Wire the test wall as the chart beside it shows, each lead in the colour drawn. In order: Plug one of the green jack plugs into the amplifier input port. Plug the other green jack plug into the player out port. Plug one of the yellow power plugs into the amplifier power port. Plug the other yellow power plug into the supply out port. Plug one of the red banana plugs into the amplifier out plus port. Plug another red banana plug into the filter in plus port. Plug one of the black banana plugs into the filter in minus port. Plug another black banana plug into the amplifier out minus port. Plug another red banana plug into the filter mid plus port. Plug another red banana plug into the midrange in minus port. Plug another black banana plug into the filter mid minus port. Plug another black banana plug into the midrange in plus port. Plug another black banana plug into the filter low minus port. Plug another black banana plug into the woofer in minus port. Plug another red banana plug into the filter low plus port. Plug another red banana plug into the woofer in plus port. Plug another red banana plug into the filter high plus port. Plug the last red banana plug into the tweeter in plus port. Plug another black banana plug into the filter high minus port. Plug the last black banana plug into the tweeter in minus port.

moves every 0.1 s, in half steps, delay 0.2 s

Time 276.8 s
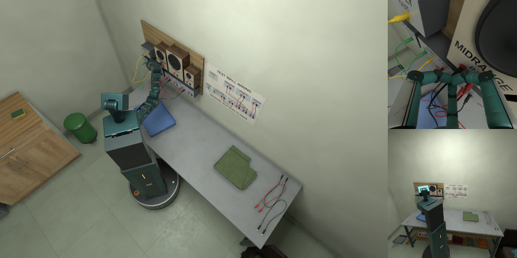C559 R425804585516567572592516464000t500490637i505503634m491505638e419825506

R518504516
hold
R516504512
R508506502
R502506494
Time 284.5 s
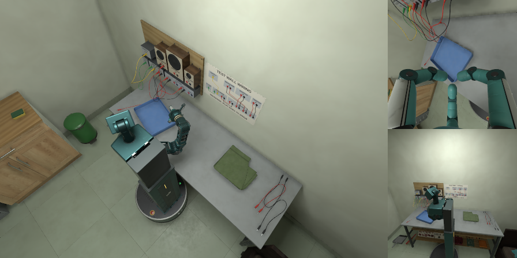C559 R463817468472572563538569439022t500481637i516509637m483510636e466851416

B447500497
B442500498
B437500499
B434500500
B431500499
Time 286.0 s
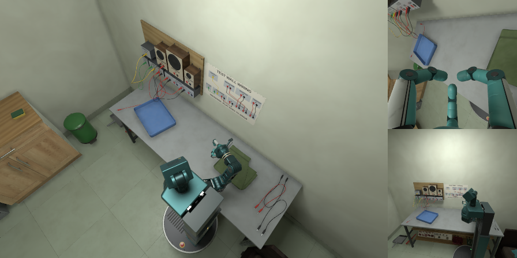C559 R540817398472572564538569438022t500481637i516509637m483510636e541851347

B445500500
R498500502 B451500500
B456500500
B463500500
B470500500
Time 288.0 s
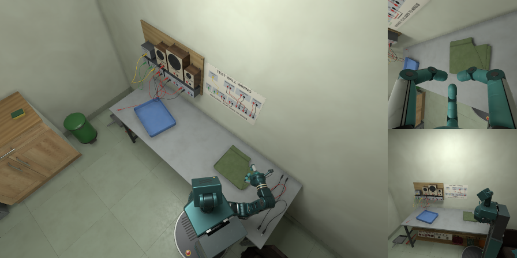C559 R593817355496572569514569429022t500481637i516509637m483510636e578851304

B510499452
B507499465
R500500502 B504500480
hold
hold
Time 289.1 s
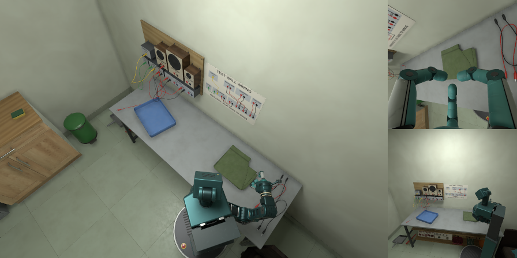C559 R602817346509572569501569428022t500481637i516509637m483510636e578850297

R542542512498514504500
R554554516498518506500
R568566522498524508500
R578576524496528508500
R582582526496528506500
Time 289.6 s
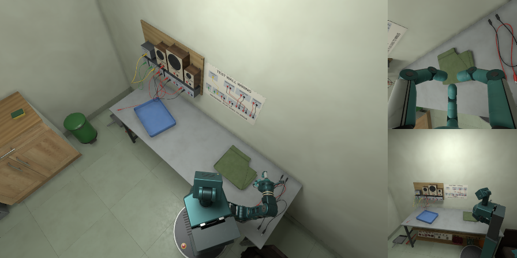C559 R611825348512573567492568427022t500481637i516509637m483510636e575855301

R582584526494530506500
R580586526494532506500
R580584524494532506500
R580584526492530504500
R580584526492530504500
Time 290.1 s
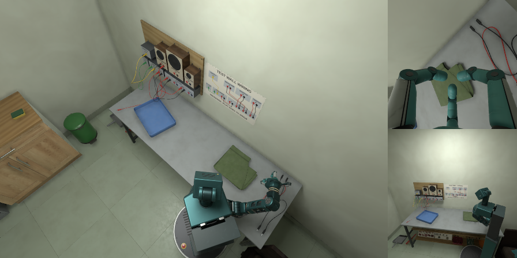C559 R632846355523577560468564430022t500481637i516509637m483510636e569862310

R580586526492530504500
R580586526492532502500
R580586526492534500500
R576586526492534500500
R566580528492526500500
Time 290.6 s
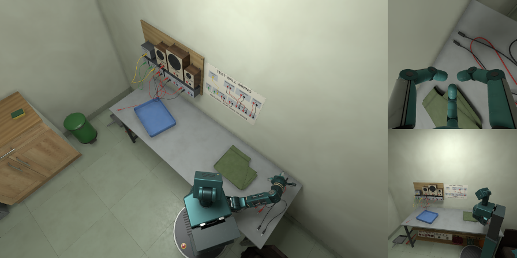C559 R654869361533582546447557437022t500481637i516509637m483510636e568863318

R552572528496516498500
R536558522498508498500
R524540516
R512518508
R504504504
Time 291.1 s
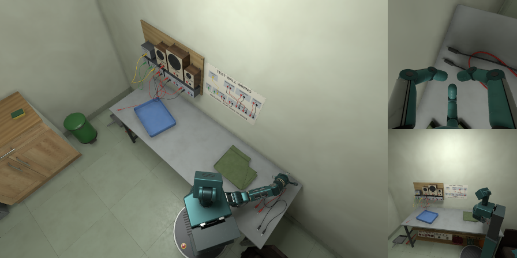C559 R669890368539585535435553445022t500481637i516509637m483510636e571859324

hold
hold
R488488500504494498500
R472472502506488498500
R456454502508482498500
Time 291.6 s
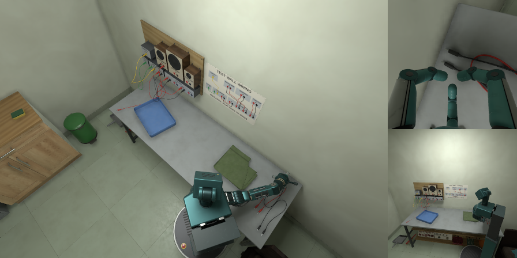C559 R671892369540585535436553445022t500481637i516509637m483510636e572858325

R442440504512476496500
R428426506516468494500
R418420506516464494500
R412416504516464494500
R410416504516466494500
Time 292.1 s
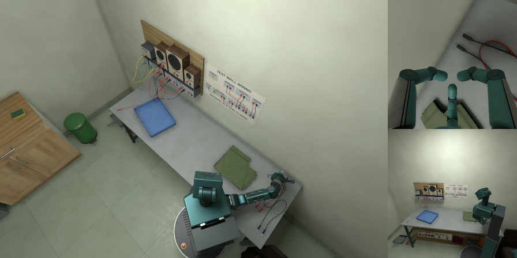C559 R656877370535578552451562439022t500481637i516509637m483510636e566864321

R410416504516466492500
R410416504516466492500
R410416502516466490500
R408416502514466490500
R408418502514468490500
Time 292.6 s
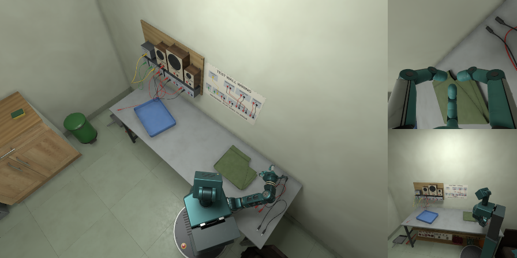C559 R632855372522568570476574437022t500481637i516509637m483510636e562868316

R408418502516468490500
R408418502516468492500
R410418502514468492500
R408418502514468490500
R408416500514468488500
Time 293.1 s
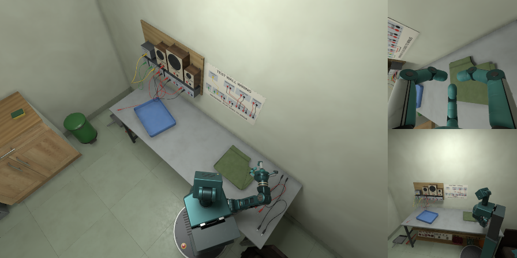C559 R607833373507556582500582443022t500481637i516509637m483510636e562868314

R408416500514466488500
R408416500514466490500
R408418500514468490500
R408420498512468490500
R414426498512470490500
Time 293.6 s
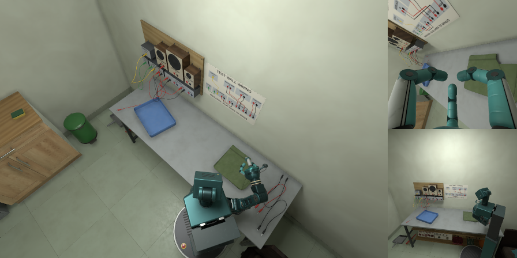C559 R582811373488547588524587457022t500481637i516509637m483510636e569862314

R424434498510474490500
R440450498508478492500
R456464498506484496500
R476480500504492498500
R492494500
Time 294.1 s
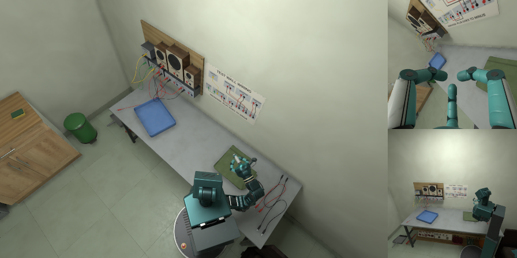C559 R562795372472541587540587472022t500481637i516509637m483510636e578852316

hold
hold
B497500496
B487500483
B474501464
R504498490 B463502447
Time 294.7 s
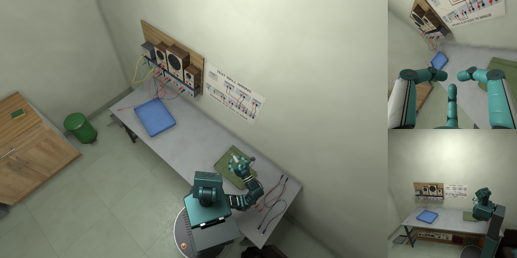C559 R561793372471540587541587473022t500481637i516509637m483510636e579851316

B457502439
R502498490 B455503438
B458502441
B465502452
B478501470
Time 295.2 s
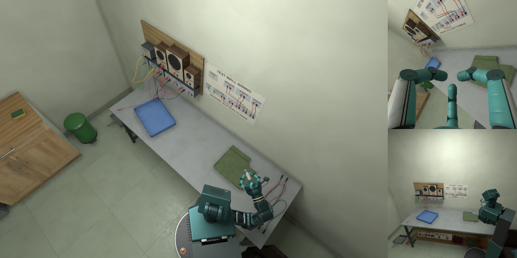C559 R579793343487540591535587466022t500481637i516509637m483510636e586851286

B492500486
R498502512 B509500489
B526500476
B541499458
R502502508 B550498445
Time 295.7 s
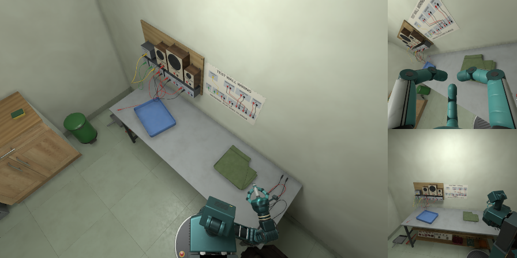C559 R586793326497540592532587463022t500481637i516509637m483510636e588851270

B554497441
R502500500 B551497446
B542498457
B528499473
hold
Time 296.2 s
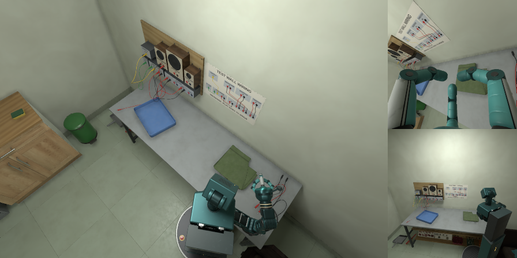C559 R598793340514540590524587457022t500481637i516509637m483510636e590851282

R496498492
hold
hold
R502500506
hold
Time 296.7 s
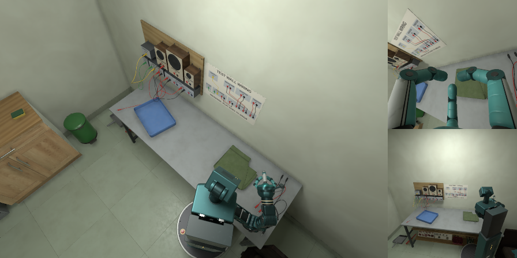C559 R602793342518540590522587456022t500481637i516509637m483510636e591851286

hold
hold
R510514502498502502500
R524530510496506504500
R540550516494508508500
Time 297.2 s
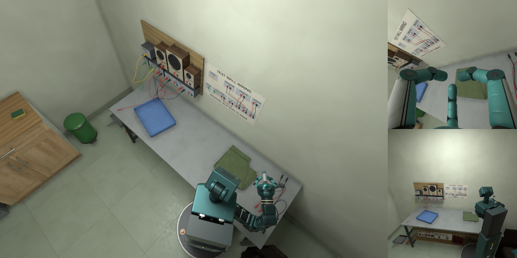C559 R602793343518540590522587456022t500481637i516509637m483510636e591851286

R552564518492512510500
R564580520490514514500
R570590522488516516500
R574594524486518516500
R576596524486518516500
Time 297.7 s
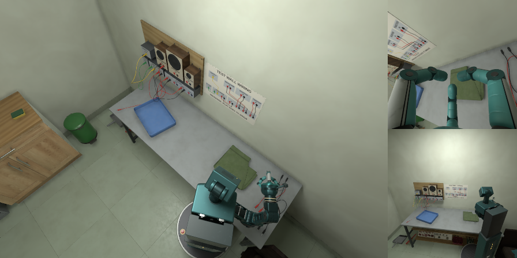C559 R614807347522547586512586450022t500481637i516509637m483510636e587859295

R574596522486518516500
R574598522486520514500
R572598522486520514500
R572598522484520514500
R572598522484518512500
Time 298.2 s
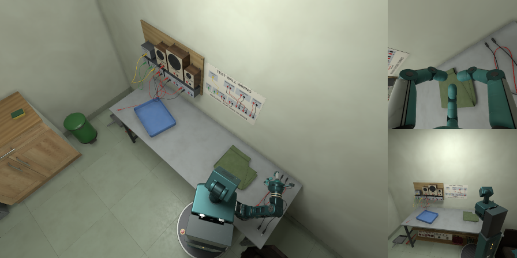C559 R634833353526560575490579440022t500481637i516509637m483510636e581867306

R572598524484518512500
R572600524484518512500
R572598522482520512500
R572598522480522512500
R570596522480522512500
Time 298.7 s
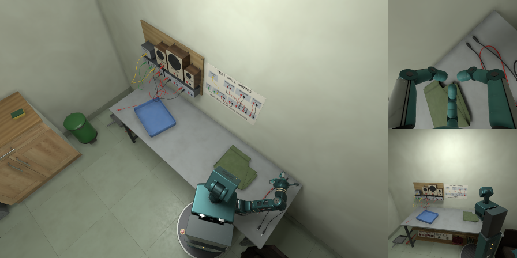C559 R652860359528573562471568433022t500481637i516509637m483510636e578870314

R560592526484518508500
R548584528490512504500
R534564526
R522544522498504498500
R512522514
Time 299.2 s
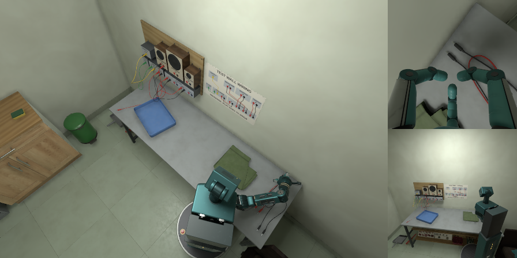C559 R668886365528584546454554429022t500481637i516509637m483510636e581867321

hold
hold
hold
R504512504500504500500
R508524510500508500500
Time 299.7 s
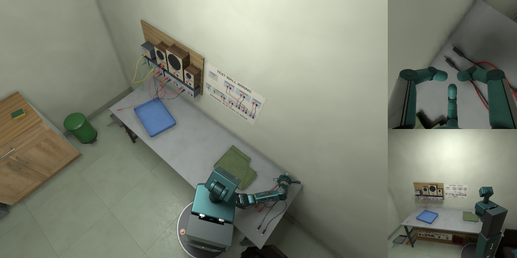C559 R671892368529585544453553429022t500481637i516509637m483510636e582867323

R510534514500510500500
R512534514500512500500
R512534514
R512530514500504500500
R510524512
